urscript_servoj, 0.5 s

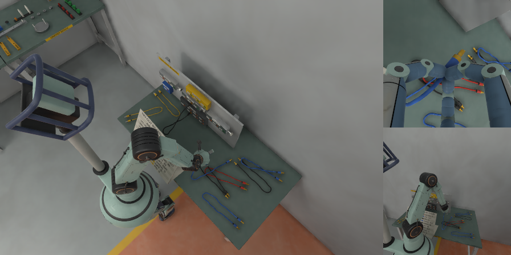R joints 32 17 138 -67 -26 116, 416 -158 973, 59 6 -80, 23 -97 10, 1, tips 0 -10 134, 4 3 130, -9 7 134. Torso joints 304. Base. Camera 63 -427 2278, 28 32 -90, 72 -69 -2
servoj([0.5569, 0.2998, 2.4013, -1.1751, -0.4559, 2.0165])
rq_move(253)
set_thumb([0.000, -0.010, 0.134])
set_index([0.004, 0.003, 0.130])
set_middle([-0.009, 0.007, 0.134])
set_torso([0.304])
set_base([0.000, 0.000, 0.0000])

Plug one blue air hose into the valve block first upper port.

servoj([0.5756, 0.2428, 2.4237, -1.2868, -0.4414, 2.1101])
rq_move(255)
set_thumb([0.000, -0.003, 0.129])
set_index([-0.001, 0.000, 0.127])
set_middle([0.001, 0.000, 0.126])
